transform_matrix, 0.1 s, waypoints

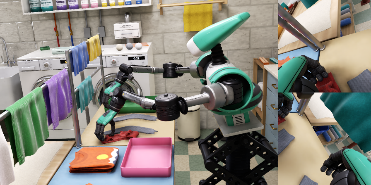R 623 -148 90, 0 1 -100, 88 47 0, 33, tips 15 23 124, 21 71 125, 4 71 125, -12 72 122, -27 74 109. L 632 100 26, -6 -3 -100, -89 -45 6, 42, tips 15 -18 124, 21 -75 125, 4 -75 126, -12 -76 121, -27 -77 109. Base. Camera 369 1550 675, 6 -96 -29, -100 -4 -8
right matrix: -0.469 0.883 -0.002 0.623 0.883 0.469 0.006 -0.148 0.006 0.001 -1.000 0.090; gripper: 0.033; thumb: 0.015 0.023 0.124; index: 0.021 0.071 0.125; middle: 0.004 0.071 0.125; ring: -0.012 0.072 0.122; little: -0.027 0.074 0.109
left matrix: 0.447 -0.893 -0.056 0.632 -0.894 -0.446 -0.026 0.100 -0.002 0.062 -0.998 0.026; gripper: 0.042; thumb: 0.015 -0.018 0.124; index: 0.021 -0.075 0.125; middle: 0.004 -0.075 0.126; ring: -0.012 -0.076 0.121; little: -0.027 -0.077 0.109
base: 0.000 0.000 0.000

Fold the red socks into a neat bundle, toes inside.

right matrix: -0.468 0.884 -0.004 0.623 0.884 0.468 0.001 -0.147 0.003 -0.004 -1.000 0.090; index: 0.021 0.070 0.125; middle: 0.004 0.072 0.125
left matrix: 0.447 -0.893 -0.055 0.632 -0.894 -0.446 -0.027 0.100 -0.001 0.061 -0.998 0.020; gripper: 0.043; thumb: 0.015 -0.019 0.124; middle: 0.004 -0.076 0.126; little: -0.027 -0.078 0.109
